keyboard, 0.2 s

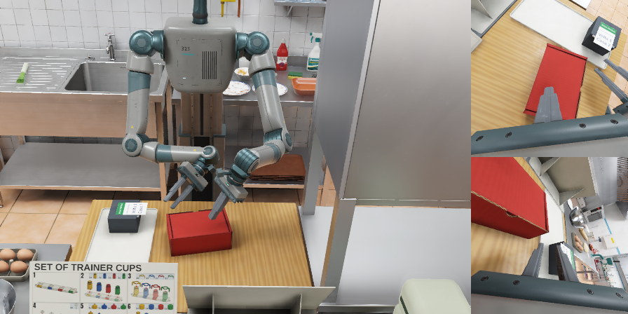R -220 1170 1537, -58 42 -70, -64 -76 7, 30. L -47 1130 1412, -45 89 -8, -58 -22 79, 0. Base. Camera 1264, 2 53 85, 100 -3 0

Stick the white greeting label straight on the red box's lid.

R> a15 s1 i4 e4 j6 L> d2 r1 s2 k3 e6 l3
